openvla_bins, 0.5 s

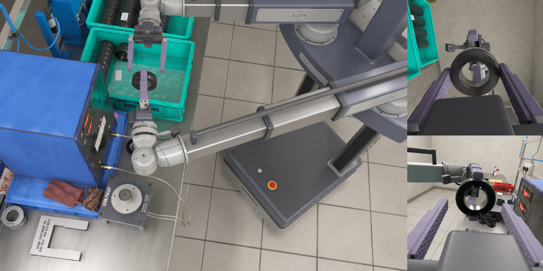R -164 -194 1168, 0 90 -44, -100 -3 -5, 80. L -164 -148 1146, -6 -90 44, 6 -44 -90, 70. Camera 2201, 6 -44 -90

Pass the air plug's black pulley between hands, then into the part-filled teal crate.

128 145 120 128 128 128 255 128 128 128 128 128 128 185
